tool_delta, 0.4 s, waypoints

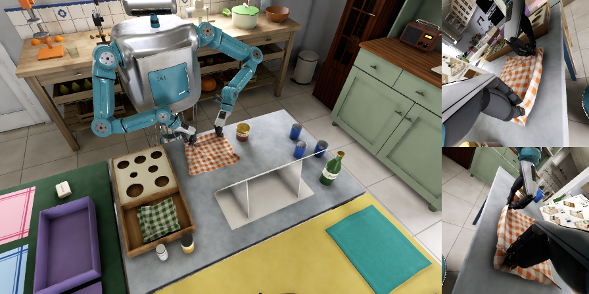R -150 893 876, 0 100 -1, 100 0 -7, 0, tips 15 35 126, 22 48 125, 4 48 125. L 8 895 946, 0 100 -1, 35 1 94, 0, tips 16 -37 125, 21 -51 126, 5 -48 126. Base. Camera 928, 1 73 69, 100 -2 0

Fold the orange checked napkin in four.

R514493514500501499500t502518494i498491496m501496498 L511511514499501501500t501484494i499509496m500506497 B500500500
